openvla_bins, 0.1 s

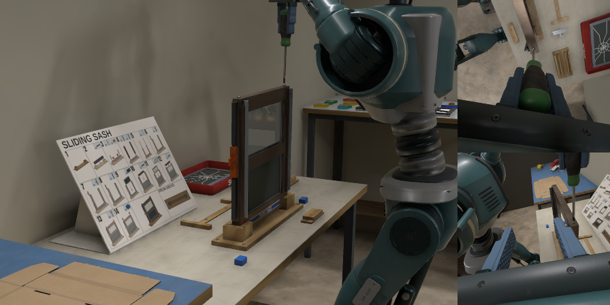R 303 -319 1818, -43 40 -81, -90 -9 44, 56. L 159 -340 1733, -2 98 21, -53 -19 83, 29. Base. Camera 558, 0 -98 -21

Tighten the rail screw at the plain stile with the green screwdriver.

128 128 128 128 128 128 129 128 128 128 128 128 128 1 128 128 128
